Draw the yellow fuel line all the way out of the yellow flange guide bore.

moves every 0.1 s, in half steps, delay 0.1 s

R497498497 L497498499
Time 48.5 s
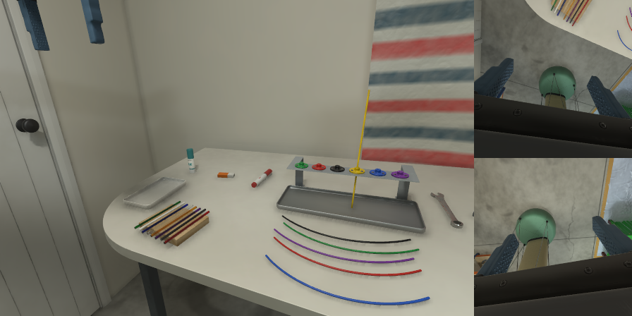C519 R557482258500600500595500470110e615393150 L432485363500600500595500470110e317431310

L511502500504500498500
L529512501507500497500
R499496498 L553524502511502495500
L571532505517502493500
L592538507520504492500e568512533
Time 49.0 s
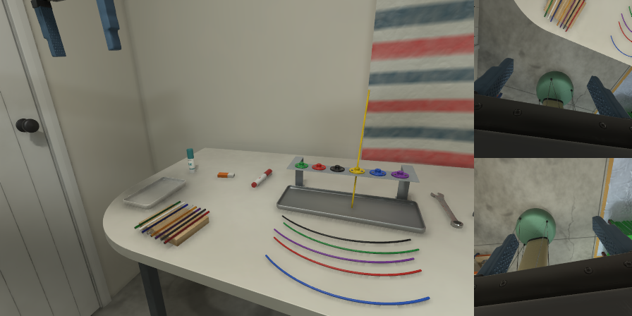C519 R557482257500600500595500470110e615393150 L440489363502600506595500469110e320432312

L599542509522504491500e572514533
L603544509524504490500e579520534
L603544509524502490500e580522532
L601542508523502488500e584524530
L603544509523504488500e588528529
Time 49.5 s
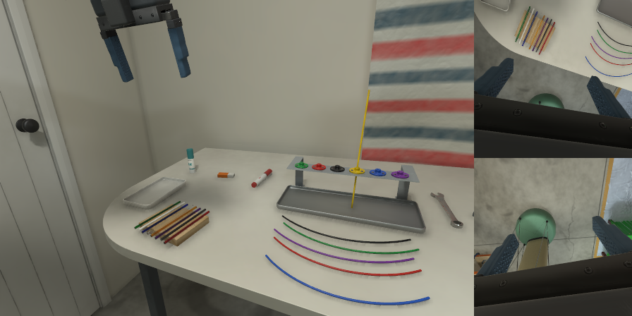C519 R557483257500600500595500470110e615393150 L470502367511596527594499466110e341436321

L604542511526504489500e589528526
L600542511526504489500e590536523
L604544511524504490500e595538521
L603542514523502488500e598540518
L602542512523502488500e599538513
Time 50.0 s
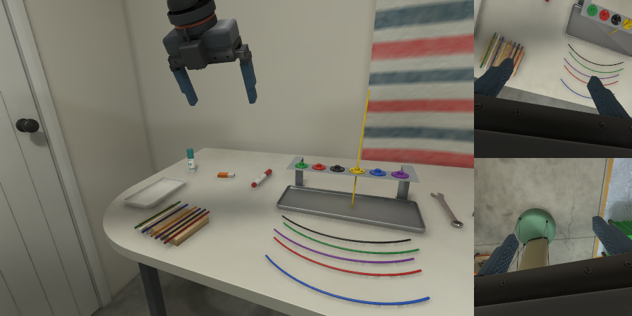C519 R557483258500600500595500470110e615393150 L498514370520586546593498463110e363443326

L602542512526504489486
L603542514526504489500
L601542514526504489472e603554503
L600542517524502490500e603550498
L600540517524502490486e605554491
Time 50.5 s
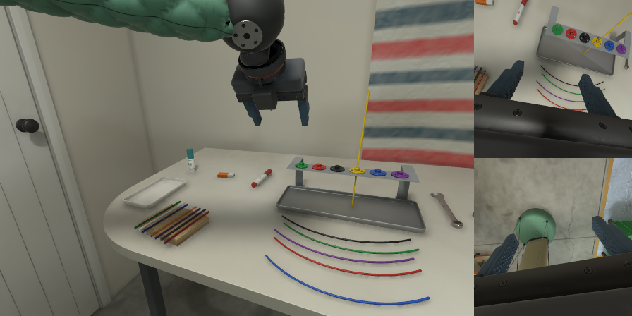C519 R557482258500600500595500470110e615392150 L526526375529573562592498460082e388453327

L598544518524504490500e603564488
L602538521526504489486e609562481
L601544523526504489500e613568475
L599542526525504487486e613568468
L586542529524502490500e602568464
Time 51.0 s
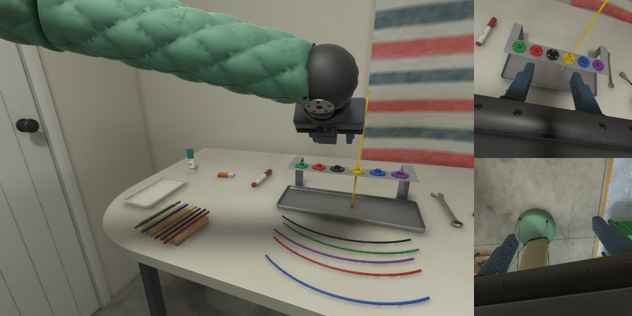C519 R557482257500600500595500470110e615392150 L551537380536557574590499457044e408464324

L576534531522502491500e599564461
L556526531517502493500e581554464
L534516529513502495500e561542470
L514508518
L504500509
